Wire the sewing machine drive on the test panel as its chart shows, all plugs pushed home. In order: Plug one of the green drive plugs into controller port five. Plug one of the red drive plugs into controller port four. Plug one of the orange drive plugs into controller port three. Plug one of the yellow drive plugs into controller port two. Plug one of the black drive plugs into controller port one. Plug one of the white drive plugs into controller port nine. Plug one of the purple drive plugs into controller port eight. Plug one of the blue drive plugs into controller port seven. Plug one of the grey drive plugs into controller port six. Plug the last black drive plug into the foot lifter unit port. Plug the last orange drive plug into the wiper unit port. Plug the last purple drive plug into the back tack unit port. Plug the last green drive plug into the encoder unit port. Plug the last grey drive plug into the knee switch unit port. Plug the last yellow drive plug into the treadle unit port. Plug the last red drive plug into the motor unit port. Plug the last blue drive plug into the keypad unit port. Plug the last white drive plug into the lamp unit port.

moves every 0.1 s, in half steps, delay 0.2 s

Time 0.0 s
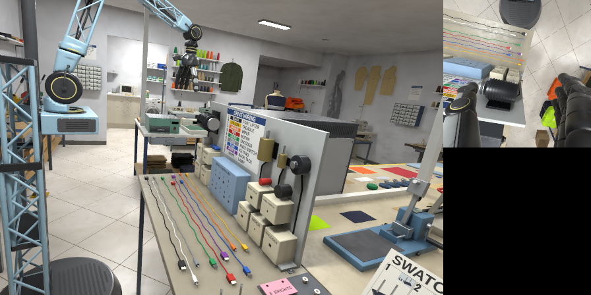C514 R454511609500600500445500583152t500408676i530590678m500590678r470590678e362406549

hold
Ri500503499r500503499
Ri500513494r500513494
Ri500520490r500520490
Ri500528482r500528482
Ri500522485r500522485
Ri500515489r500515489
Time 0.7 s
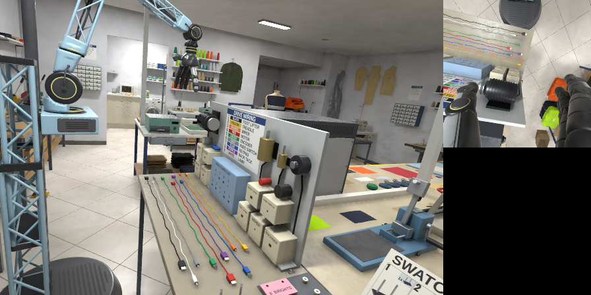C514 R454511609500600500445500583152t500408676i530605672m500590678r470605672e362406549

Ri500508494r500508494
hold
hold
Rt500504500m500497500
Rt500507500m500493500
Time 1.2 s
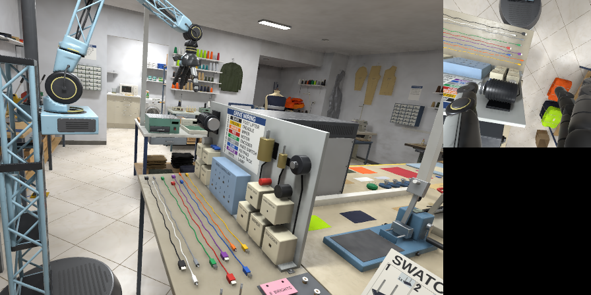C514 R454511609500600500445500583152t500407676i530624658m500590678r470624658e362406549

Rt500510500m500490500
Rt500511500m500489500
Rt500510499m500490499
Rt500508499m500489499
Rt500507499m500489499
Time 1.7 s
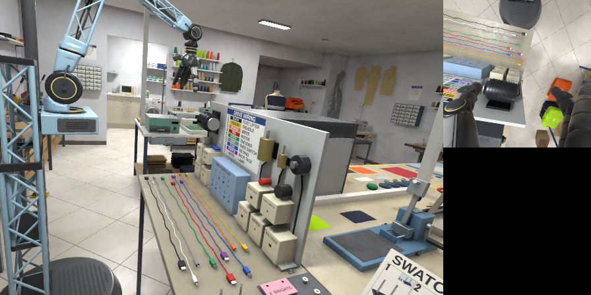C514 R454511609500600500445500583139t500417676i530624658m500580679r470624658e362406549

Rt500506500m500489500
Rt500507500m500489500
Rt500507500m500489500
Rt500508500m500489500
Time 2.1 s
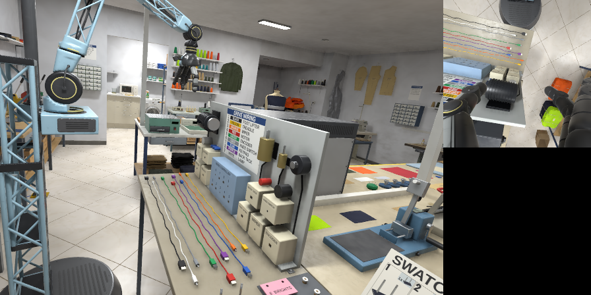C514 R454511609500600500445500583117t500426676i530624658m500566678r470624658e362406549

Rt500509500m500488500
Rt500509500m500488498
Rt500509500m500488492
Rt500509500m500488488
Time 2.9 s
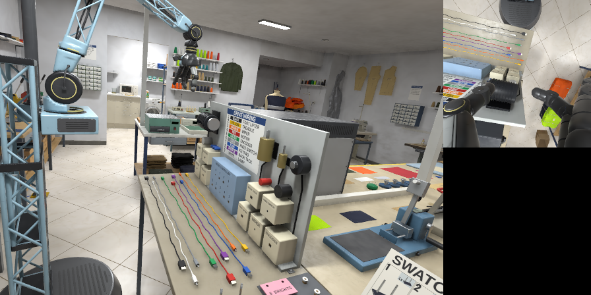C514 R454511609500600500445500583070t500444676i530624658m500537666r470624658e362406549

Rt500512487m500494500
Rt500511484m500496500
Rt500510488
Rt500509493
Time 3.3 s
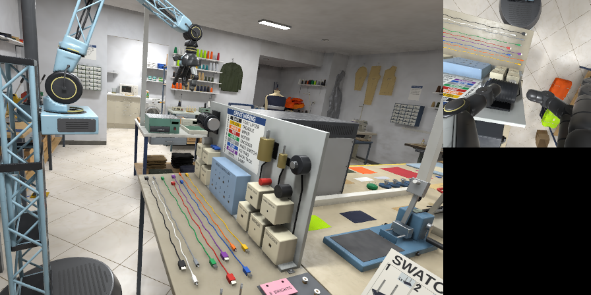C514 R454511609500600500445500583046t500457670i530624658m500526660r470624658e362406549

Rt500507498
Rt500506501
Rt500494504m500499500
Rt500503501
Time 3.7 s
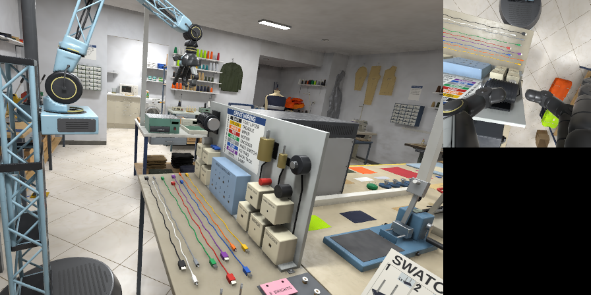C514 R454511609500600500445500583033t500468657i530624658m500525660r470624658e362406549

hold
hold
hold
Rm500501500
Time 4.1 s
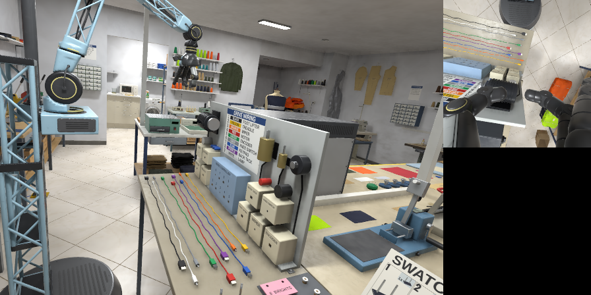C514 R454511609500600500445500583031t500470659i530624658m500524660r470624658e362406549

R500496500
R500490500e500490500
R500480500e500480500
R500470500e500468500
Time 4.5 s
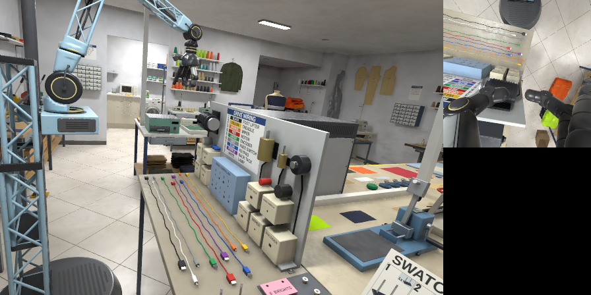C514 R454511609500600500445500583029t500473658i530624658m500525660r470624658e362406549

R500462500e500462500
R500452500e499456498
R500444500e496454498
R499448498e497454500
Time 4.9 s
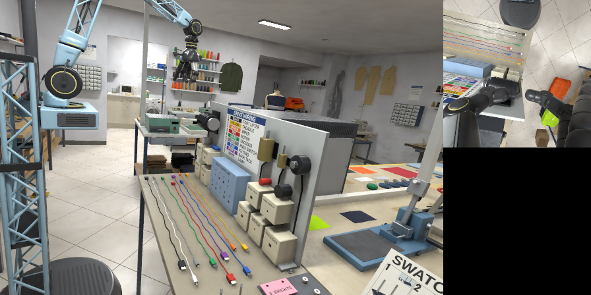C514 R454504609500600500445500583029t500473658i530624658m500525660r470624658e362400549

R500450500e500454500
R500454500e500454500
R502454499e500454500
R500454500e500454500
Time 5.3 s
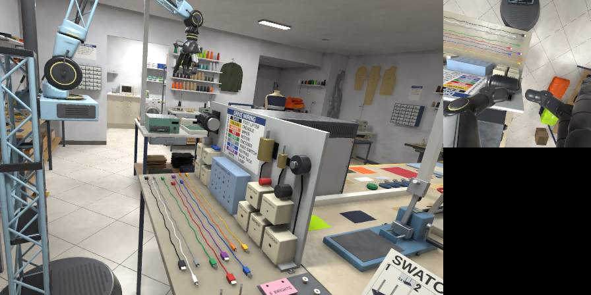C514 R453494609500600500445500583029t500473658i530624658m500525660r470624658e361391548

R500456500e501454502
R500456500e500454500
R500454500e500454500
R500454500e500454500
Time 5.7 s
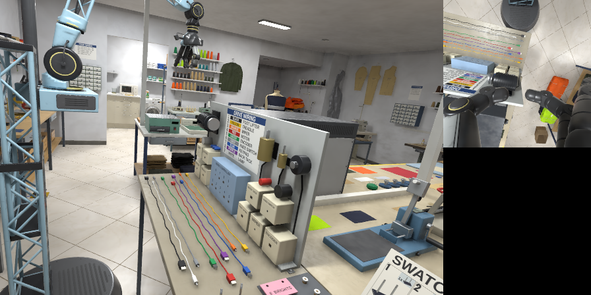C514 R453485609500600500445500583029t500473658i530624658m500525660r470624658e361382548

R500454500e500454500
R500454500e500454500
R500452500e500454500
R500454500e500454500
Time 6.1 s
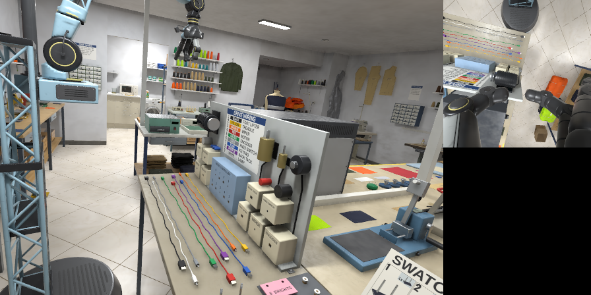C514 R453475609500600500445500583029t500473658i530624658m500525660r470624658e361373548

R500456500e500454500
R500458500e500454500
R500456500e500454500
R499452498e500454500
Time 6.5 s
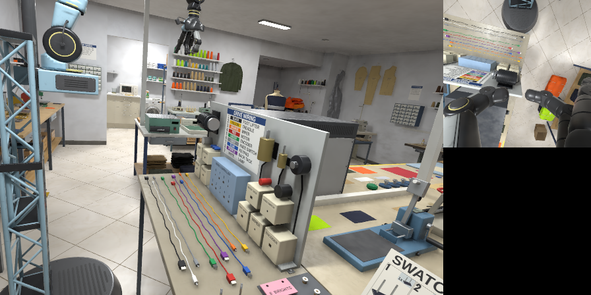C514 R454466609500600500445500583029t500473658i530624658m500525660r470624658e361363548

R499452498e500454500
R502456499e500454500
R502458499e503456500
R500464500e503456500
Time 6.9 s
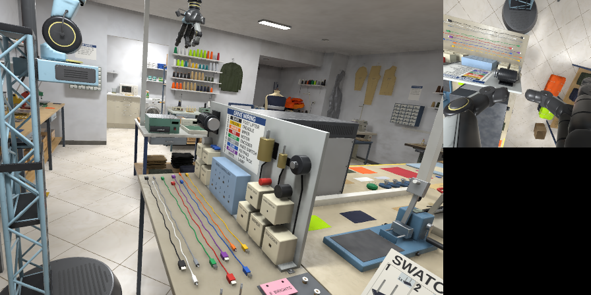C514 R453457608500600500445500583029t500473658i530624658m500525660r470624658e361354548

R500472500e503462500
R500484500e501476502
R500494500
hold
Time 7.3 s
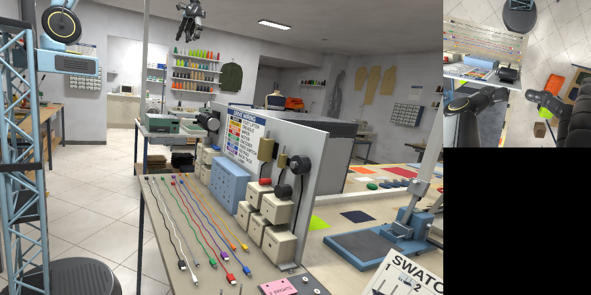C514 R454450608500600500445500583029t500473658i530624658m500525660r470624658e362345549

hold
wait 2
R500500500
R501504502
R501510502500502500500
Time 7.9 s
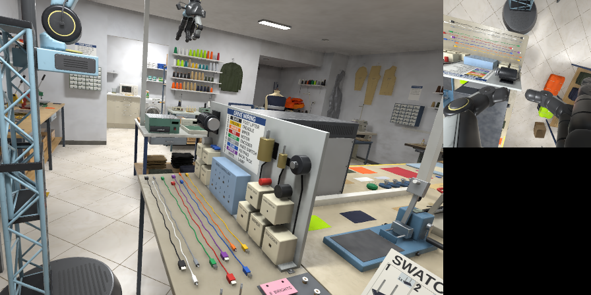C514 R454450609500600500445500583029t500473658i530624658m500525660r470624658e362344549

R502516503500504500500
R505522507501504502500
R507528507501506502500
R507532507503506500500
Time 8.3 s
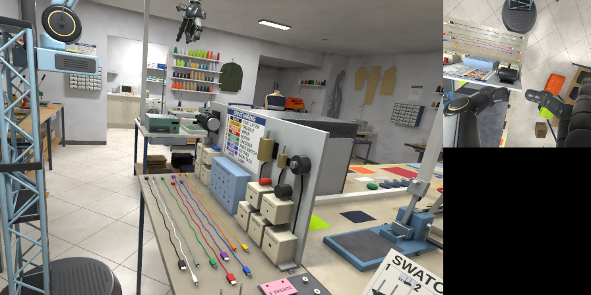C514 R454452609500600500446500584029t500473658i530624658m500525660r470624658e363345549

R506536508502508499500
R506542508502508499500
R507548510503510500500
R509552513503510500500e530512508
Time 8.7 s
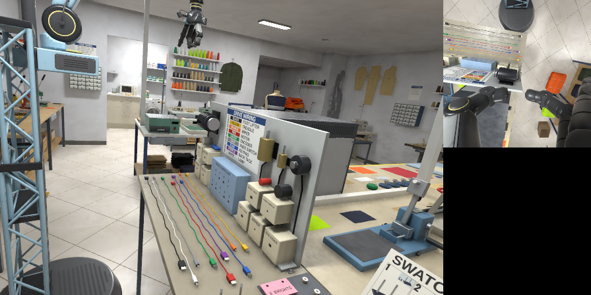C514 R455459611499600501450499587029t500473658i530624658m500525660r470624658e366346551

R509556513503512500500e533514509
R506562513503512500500e534514510
R506566513503514500500e535514512
R506570513503516500500
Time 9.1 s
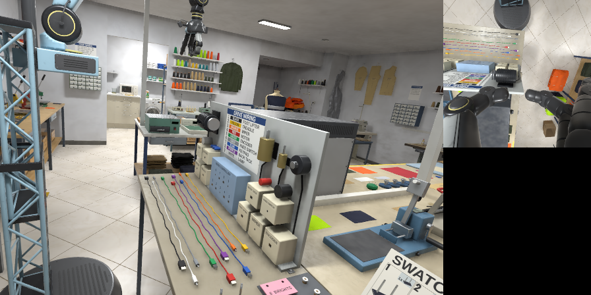C514 R457470613499600502457497590029t500473658i530624658m500525660r470624658e372348553

R506574513506516501500
R506578513506518501500
R505580514506518501500e544524514
R503584515506520498500e546526510
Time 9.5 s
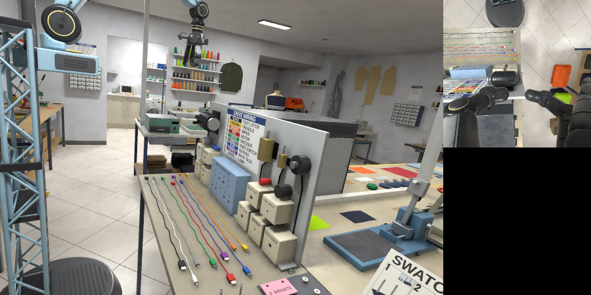C514 R458485616498600505467495594029t500473658i530624658m500525660r470624658e380352557

R502586513506520498500e546526510
R501588512507522500500e548528513
R500588514509522499500e550532512
R499592513509524499500e551534511
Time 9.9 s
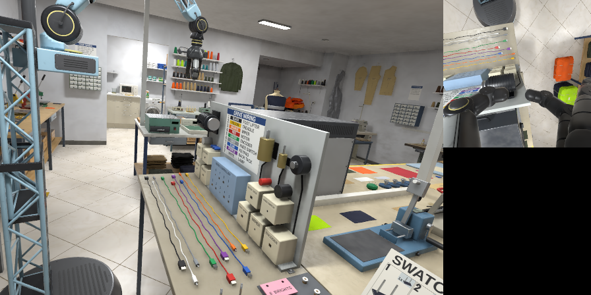C514 R459502619499600508481492598029t500473658i530624658m500525660r470624658e389357560

R498592511509524499500e550536509
R495592511510526500500e553538509
R492592513512528499500e553542507
R491590511512528499500e552544505
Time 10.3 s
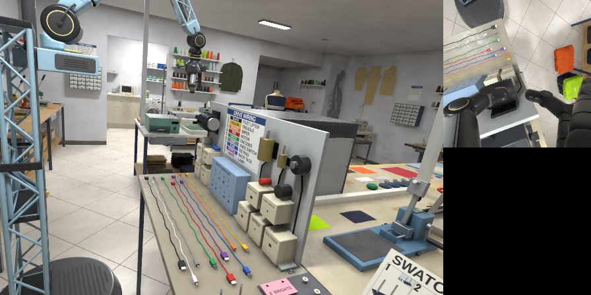C514 R459521622501599514498486599029t500473658i530624658m500525660r470624658e400364563

R487590509512528499500e554546504
R484588509513530501500
R482588510513530501500
R480586509514532502500
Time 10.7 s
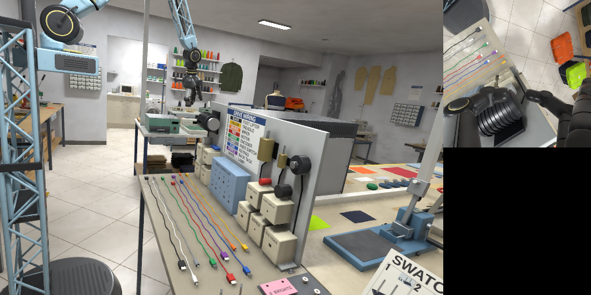C514 R457539625504598520518479596029t500473658i530624658m500525660r470624658e410373564

R476582507516532501500
R472580505516532501500
R471576503514532502500
R467572506515534504500e550562492
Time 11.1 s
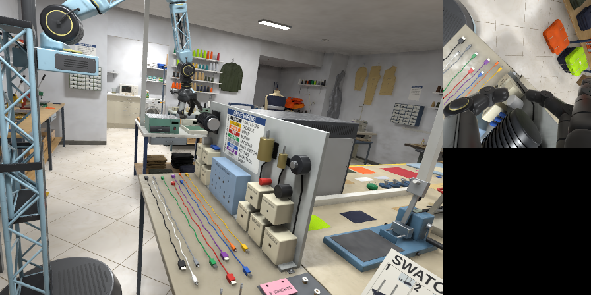C514 R453556627507596528539471588029t500473658i530624658m500525660r470624658e421384566

R466568504515534504500e548564491
R462564505516534506500e546566492
R462560502516534506500e545568491
R462558502516534506500e544568489
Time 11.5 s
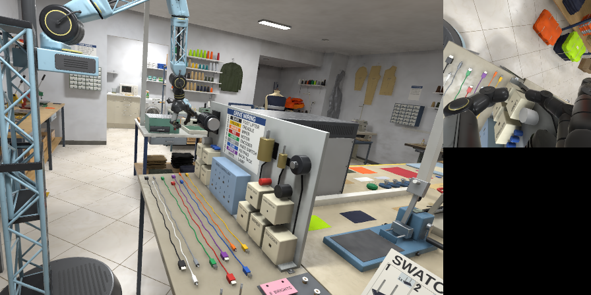C514 R447571628512593535559465573029t500473658i530624658m500525660r470624658e431396565

R460554501516534506500e543570485
R458548500516534506500e539570485
R457542498517534507500e536568485
R460538499517534507500e532568487
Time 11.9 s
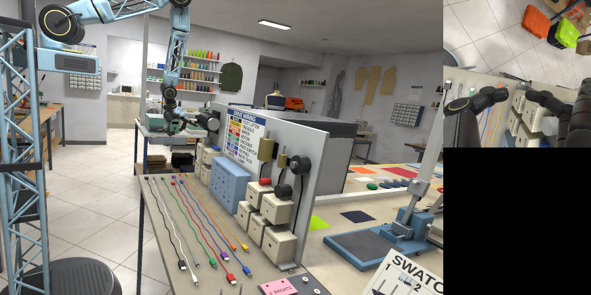C514 R439582629517589542576461552029t500473658i530624658m500525660r470624658e439410563

R460536499516534509500e531570486
R460532499516532509500e527572486
R461526496517532507500e526568482
R461522496516532506500e522568487
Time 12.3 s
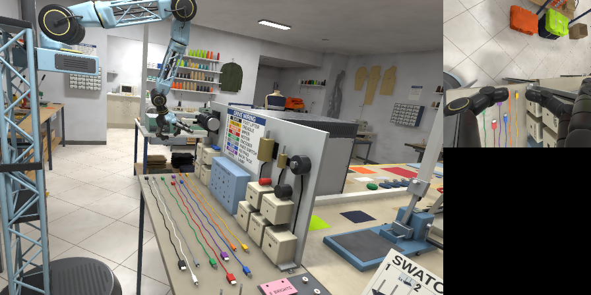C514 R431590629523586546588461528029t500473658i530624658m500525660r470624658e446423561

R462520495515532507500e522568482
R463516496515532507500e521564481
R467514494515530507500e518564480
R467510494515530507500e514560485
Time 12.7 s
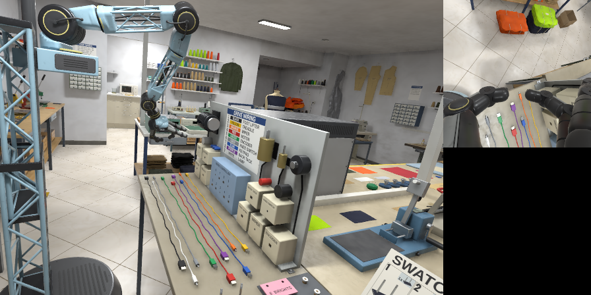C514 R424594628529582549593465503029t500473658i530624658m500525660r470624658e451437558

R467508491515528507500e511560485
R470506492515528507500e508560487
R473504492515526507500e509554484
R473502492513526505500e506556488
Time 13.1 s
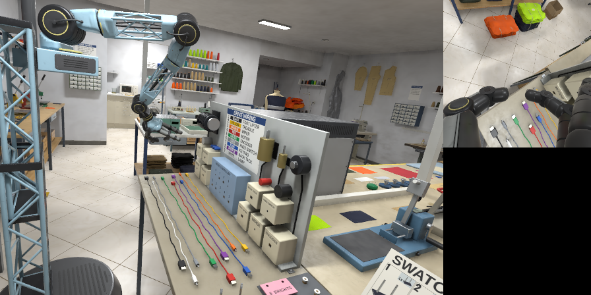C514 R417596626536579551593470480029t500473658i530624658m500525660r470624658e453449555

R475500493513524505500e504554488
R477500492511522505500e504548488
R479498490511522505500e502546489
R480498492511520505500e502544486
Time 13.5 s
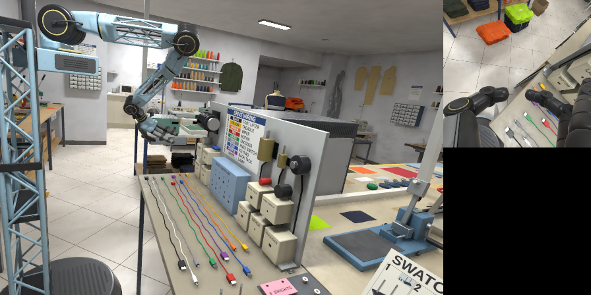C514 R412596625541576551589477461029t500473658i530624658m500525660r470624658e455460552

R481498494511520505500e502540489
R484496491509518503500e500536493
R484496491508516504500
R487498492507514503500
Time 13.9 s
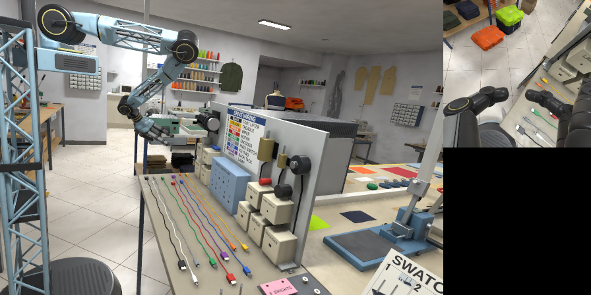C514 R409595623545574550584484448029t500473658i530624658m500525660r470624658e455468550

R489496495507512503500
R489496495506512501500
R492496496506510501500e498518501
R492498496504508502500
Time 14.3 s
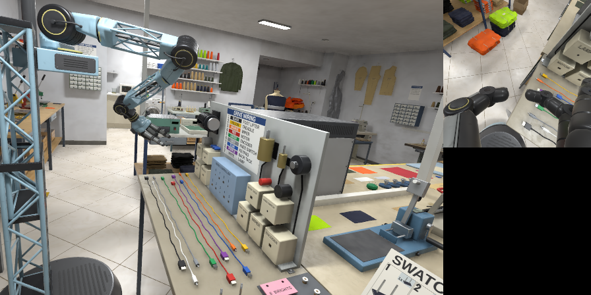C514 R406595622548573549579489439029t500473658i530624658m500525660r470624658e455474548

R495498496503506500500
R496498498503504500500
R496498498
hold
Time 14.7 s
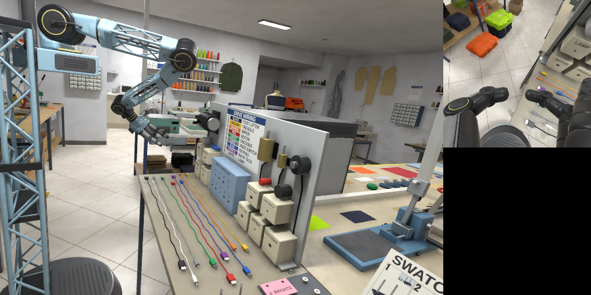C514 R405594621551572548575491435029t500473658i530624658m500525660r470624658e455477547

hold
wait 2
B500500496
B500500491
B500500484
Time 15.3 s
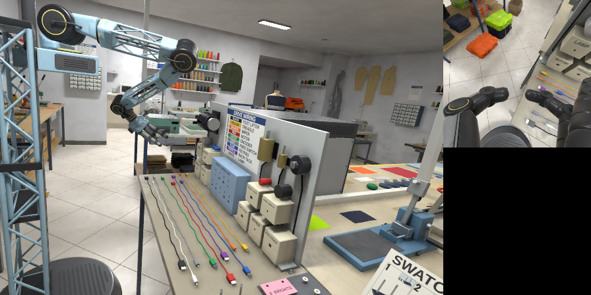C514 R405594621551572548575491434029t500473658i530624658m500525660r470624658e455478547

B500500479
R502500499500502500500 B500500473
B499500467
B499500461
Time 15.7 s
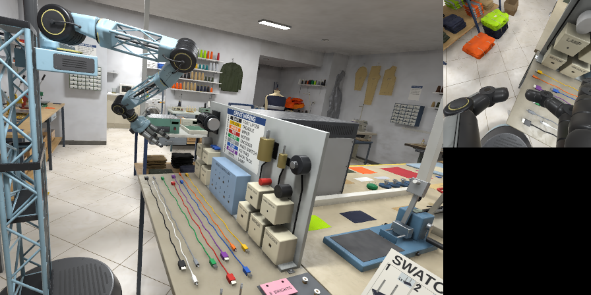C514 R409594617553572546572491431029t500473658i530624658m500525660r470624658e456478542

B500500456
B500500451
R502500499 B499500446
B499500441
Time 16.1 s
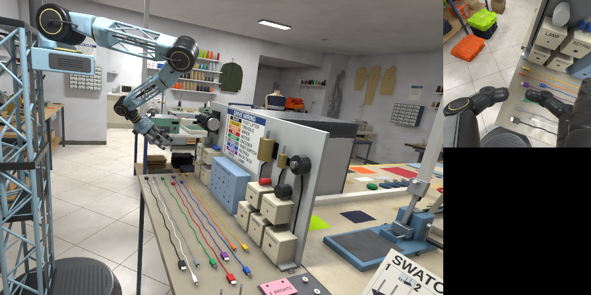C514 R419594606558572539563491423029t500473658i530624658m500525660r470624658e457478527

B500500437
B500500433
B499500429
B499500425
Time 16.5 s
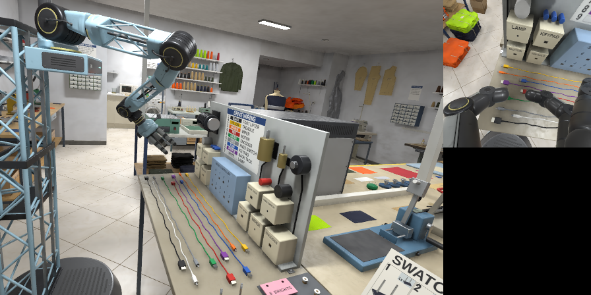C514 R431594588564572529549491413029t500473658i530624658m500525660r470624658e455478505

R499500498 B499500422
B499500420
B499500417
B499500415
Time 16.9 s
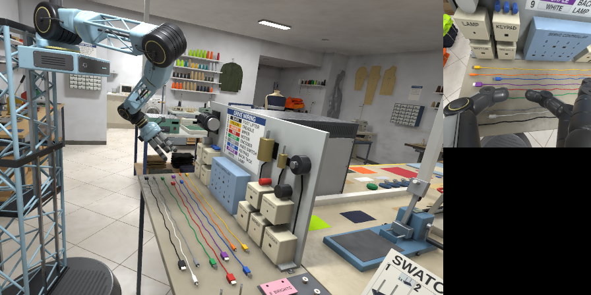C514 R442594562568572515530491405029t500473658i530624658m500525660r470624658e448478477

B499500414
B499500413
B499500412
B499500412
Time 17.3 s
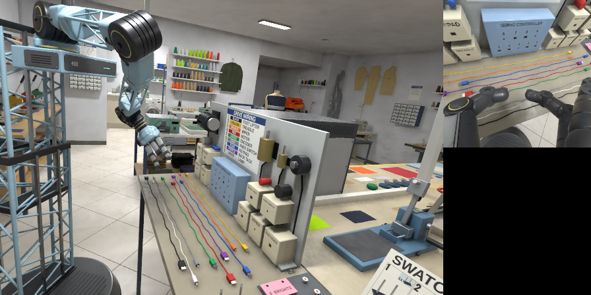C514 R447594532570572498507491401029t500473658i530624658m500525660r470624658e433478448

B499500412
B500500413
B500500414
B499500416
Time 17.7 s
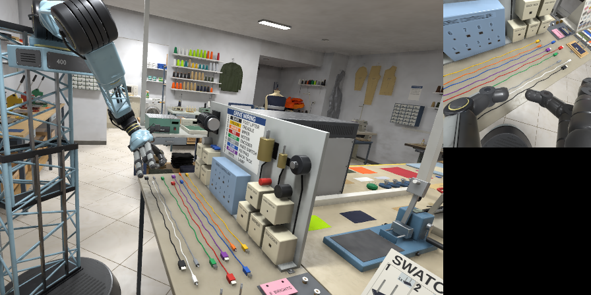C514 R445594500567572481482491402029t500473658i530624658m500525660r470624658e411478422

B499500417
B499500419
B499500422
B499500425
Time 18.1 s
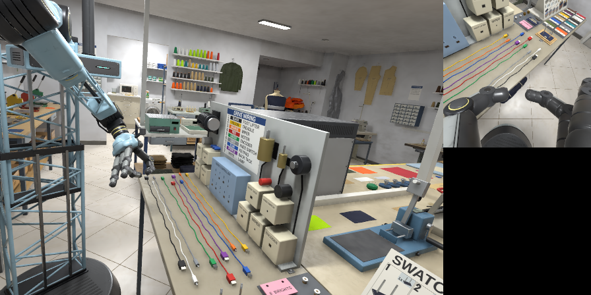C514 R436594471561572466460491409029t500473658i530624658m500525660r470624658e384478403

B499500429
B499500432
B499500436
B500500440
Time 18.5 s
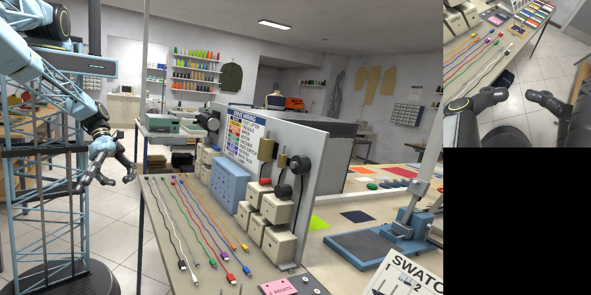C514 R422594448553572454442491419029t500473658i530624658m500525660r470624658e357478392

B500500446
B500500451
B499500456
B499500461
